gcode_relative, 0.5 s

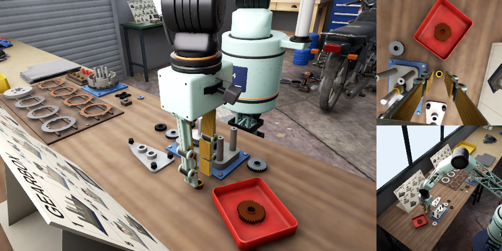R 754 335 870, -1 0 -100, 100 0 -1, 37. Base. Camera 1080 636 1245, -61 -61 -50, -69 72 -3

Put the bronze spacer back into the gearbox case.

G91 G1 X-0.3 Y0.4 Z-9.4
